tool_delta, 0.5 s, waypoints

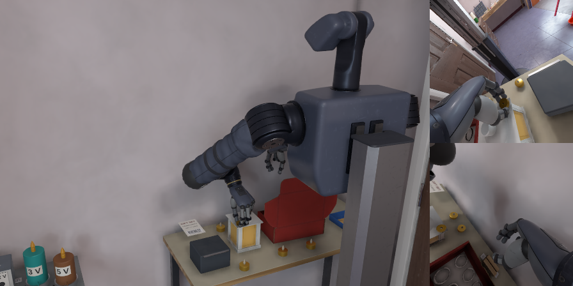R 259 681 1632, 0 100 0, -72 0 70, 29, tips 15 25 125, 24 69 126, 6 69 125, -10 40 66, -21 39 60. L 98 806 1413, 0 100 -1, -55 0 83, 18, tips 15 -30 124, 24 -63 126, 6 -62 125, -10 -43 56, -22 -42 51. Camera 1721, 0 33 95, 100 0 0

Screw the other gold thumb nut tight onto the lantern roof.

R500500500500500500499t500500500i500500500m500500500r500500500l500500500 L500499489500500392509t500504500i499495500m500494500r500500501l501501501
